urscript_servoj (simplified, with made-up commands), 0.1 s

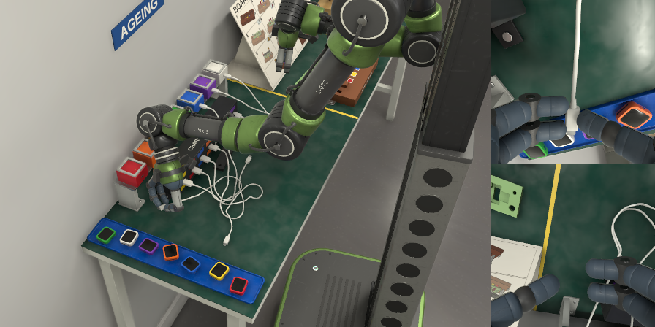R joints 1 -24 123 -39 -88 -100, 337 -290 157, 8 1 -100, -15 99 0, 22, tips 0 -20 130, 12 19 131, -12 19 131. L joints -8 16 64 -30 -112 -26, 517 242 60, 12 21 -97, -81 58 3, 7, tips 0 12 129, 12 -12 131, -12 -12 130. Torso joints 827. Base. Camera 36 1174 1292, 19 -67 -72, -96 -27 0
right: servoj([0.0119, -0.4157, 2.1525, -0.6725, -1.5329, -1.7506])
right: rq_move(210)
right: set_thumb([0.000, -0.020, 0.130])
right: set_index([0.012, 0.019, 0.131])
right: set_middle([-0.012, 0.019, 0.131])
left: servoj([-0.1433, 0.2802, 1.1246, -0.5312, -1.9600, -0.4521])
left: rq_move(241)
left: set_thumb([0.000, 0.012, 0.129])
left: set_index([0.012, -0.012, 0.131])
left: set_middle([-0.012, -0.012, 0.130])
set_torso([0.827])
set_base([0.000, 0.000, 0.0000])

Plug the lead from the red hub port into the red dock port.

right: rq_move(211)
right: set_middle([-0.012, 0.020, 0.131])
left: servoj([-0.1886, 0.2433, 1.2269, -0.6462, -1.8987, -0.6230])
left: rq_move(255)
left: set_thumb([0.000, 0.008, 0.127])
left: set_index([0.012, -0.009, 0.129])
left: set_middle([-0.012, -0.010, 0.129])
set_base([0.000, 0.000, -0.0001])
